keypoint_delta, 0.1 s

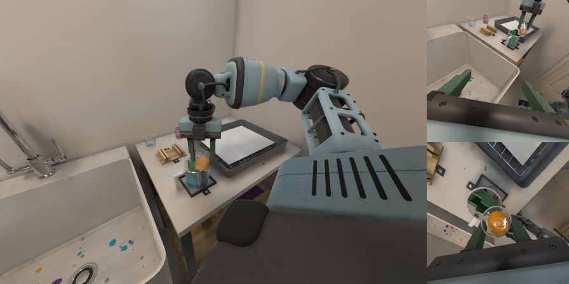R -34 269 350, 0 100 -8, 100 0 -6, 50. L -308 241 4, 34 50 80, 92 -1 -39, 110. Base. Head -58 32. Camera 406, 0 52 85, 100 0 0

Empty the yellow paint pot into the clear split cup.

R501502517503494469494495469 L500500500 E501500
